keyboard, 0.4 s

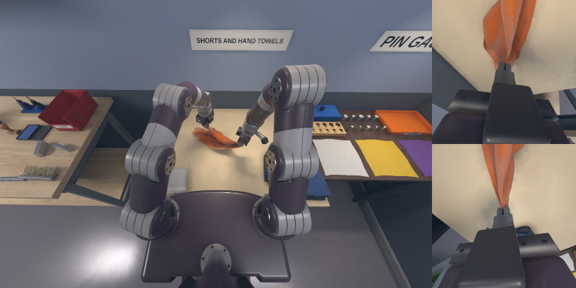R 136 661 415, -10 99 8, 43 -3 90, 3. L -58 664 542, 0 99 12, -60 9 -79, 3. Base. Head 0 58. Camera 1607, 0 85 53, 100 0 0

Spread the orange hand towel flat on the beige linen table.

R> d7 r44 s10 i2 q6 l4 x2 L> a13 r46 s41 q11 l2
